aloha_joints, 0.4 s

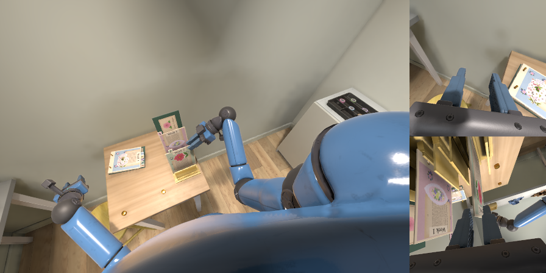R joints 9 10 106 61 -113 -66, 466 -93 993, -5 82 -58, -99 3 13, 20. L joints 32 -9 116 10 -52 165, 499 442 939, 76 32 -56, 35 -94 -5, 42. Torso joints 706. Base. Camera 96 -25 1620, 52 -20 -83, -36 -93 0
[0.560, -0.159, 2.030, 0.175, -0.914, 2.876, 0.44, 0.150, 0.170, 1.843, 1.061, -1.980, -1.147, 0.21, 0.706, 0.000, 0.000, 0.000]

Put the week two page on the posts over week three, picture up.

[0.560, -0.159, 2.029, 0.175, -0.913, 2.876, 0.44, 0.150, 0.164, 1.818, 1.043, -1.982, -1.180, 0.21, 0.706, 0.000, 0.000, 0.000]
